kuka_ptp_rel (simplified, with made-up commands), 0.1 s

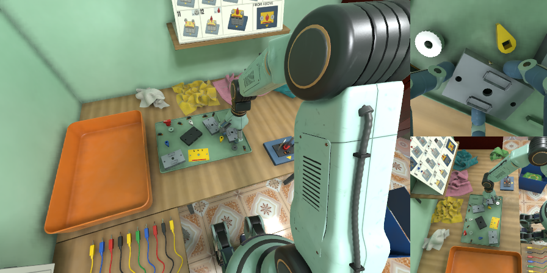R joints 1 25 107 1 38 -7, 446 -5 23, -1 0 -100, 99 10 -1, 62, tips 0 -38 146, 34 19 146, -35 20 146. Torso joints 196. Base. Camera 47 197 633, 55 -10 -83, -18 -98 0

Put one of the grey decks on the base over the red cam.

PTP_REL {A1 0.35, A2 -1.30, A3 0.11, A4 0.11, A5 1.21, A6 0.58}
GRIP(47.4)
